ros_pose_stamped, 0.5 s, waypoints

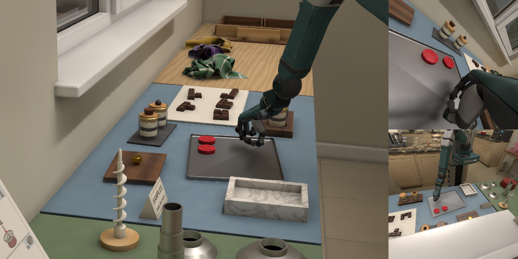R 376 -486 796, -6 -7 -100, 63 -78 2, 6, tips 18 31 106, 18 61 108, 7 44 68. Camera 643 1232 1439, -6 -94 -33, -100 5 4
pose: {position: {x: 0.3763, y: -0.4862, z: 0.7962}, orientation: {x: 0.942, y: 0.332, z: -0.040, w: 0.023}}
gripper: {position: 0.0061}
thumb: {thumb_x: 0.0177, thumb_y: 0.0313, thumb_z: 0.1064}
index: {index_x: 0.0180, index_y: 0.0610, index_z: 0.1078}
middle: {middle_x: 0.0065, middle_y: 0.0438, middle_z: 0.0682}

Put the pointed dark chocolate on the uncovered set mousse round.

pose: {position: {x: 0.3818, y: -0.4833, z: 0.7965}, orientation: {x: 0.985, y: 0.121, z: 0.123, w: 0.002}}
gripper: {position: 0.0032}
thumb: {thumb_x: 0.0175, thumb_y: 0.0322, thumb_z: 0.1053}
index: {index_x: 0.0180, index_y: 0.0587, index_z: 0.1065}
middle: {middle_x: 0.0065, middle_y: 0.0438, middle_z: 0.0684}
